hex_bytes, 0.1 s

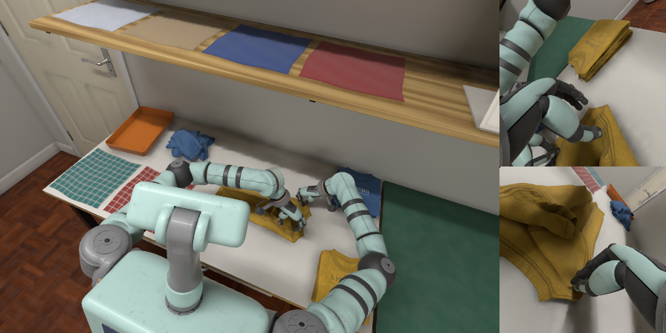R 252 827 568, -1 100 0, -89 -1 46, 0, tips 9 34 104, 17 36 103, 3 44 104. L 173 768 437, -1 100 1, -94 -1 35, 41, tips 13 -13 105, 18 -66 105, 3 -66 106. Base. Camera 1641, 4 74 67, 100 -5 0

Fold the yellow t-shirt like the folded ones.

800800800800800800FFF8008008008008008008008008008008018407E27FB8397DA800800800800800800800800800800800800
